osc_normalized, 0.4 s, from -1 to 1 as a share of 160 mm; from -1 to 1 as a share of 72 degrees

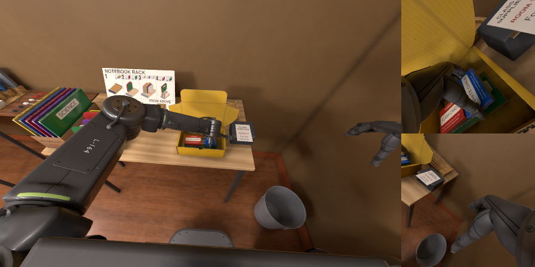R 365 -438 296, 0 0 -100, 100 0 0, 81, tips 13 -10 103, 18 89 104, 3 90 105, -11 90 102, -24 88 86. L 570 -31 51, 0 7 -100, -100 6 0, 81, tips 13 11 103, 17 -85 105, 3 -83 105, -10 -84 102, -24 -89 84. Base. Head 3 50. Camera 131 1 607, 64 3 -76, 5 -100 0

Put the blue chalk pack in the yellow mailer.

[0.000, 0.000, 0.000, 0.000, 0.000, 0.000, -1.00, 0.000, 0.000, 0.000, 0.000, 0.000, 0.000, 0.000, 0.000, 0.000, 0.000, 0.000, 0.000, 0.000, 0.000, 0.000, -0.001, 0.000, -0.094, 0.000, 0.000, 0.000, -0.67, 0.000, 0.000, 0.000, 0.000, 0.000, 0.000, 0.000, 0.000, 0.000, 0.000, 0.000, 0.000, 0.000, 0.000, 0.000, 0.000, 0.000, 0.000, 0.000, 0.000]
